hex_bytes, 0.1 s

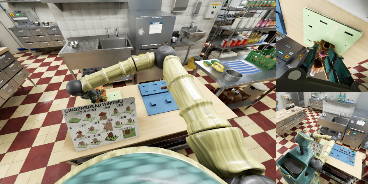R -306 544 494, 7 85 52, -91 26 -31, 33. Base. Head -8 45. Camera 1565, 0 71 71, 100 0 0

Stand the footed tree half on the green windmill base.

84D7007F07CE816774C53800800800800800
